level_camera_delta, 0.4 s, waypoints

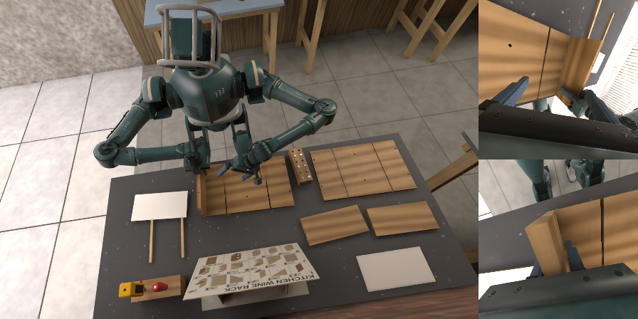R -266 1042 506, 0 100 0, 100 0 10, 30. L -105 938 439, -61 79 -7, -78 -62 -10, 110. Base. Camera 1105, -7 87 48, 100 8 0

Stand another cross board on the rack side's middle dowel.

R500498500500500500506 L500500500 B500500500
